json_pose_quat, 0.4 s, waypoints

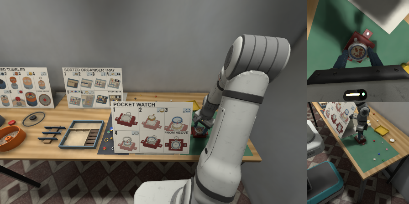R 449 -162 48, -1 0 -100, 81 58 -1, 54. Base. Camera 6 147 716, 72 -3 -69, -5 -100 0
{"arm": {"position": [0.449, -0.162, 0.048], "rotation": [0.005, -0.456, -0.890, 0.000], "gripper": 0.054}, "base": [0.000, 0.000, 0.000]}

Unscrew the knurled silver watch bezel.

{"arm": {"rotation": [0.005, -0.413, -0.911, 0.001], "gripper": 0.046}}
